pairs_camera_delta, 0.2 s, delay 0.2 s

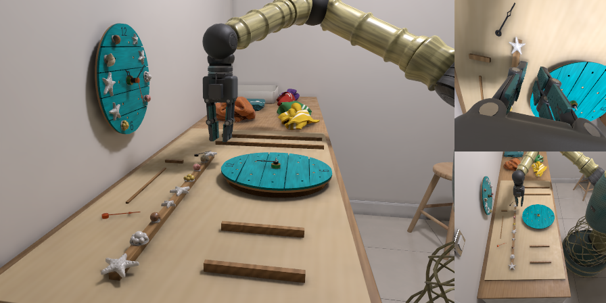R -17 -49 950, 0 97 24, 96 6 -26, 23. Base. Camera 317, -1 -96 -28

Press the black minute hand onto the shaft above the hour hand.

position x=-54 y=-7 z=+41 rotation rx=-0.2 ry=+34.5 rz=+10.8 | base forward=+0 left=+0 turn_left=+0.0
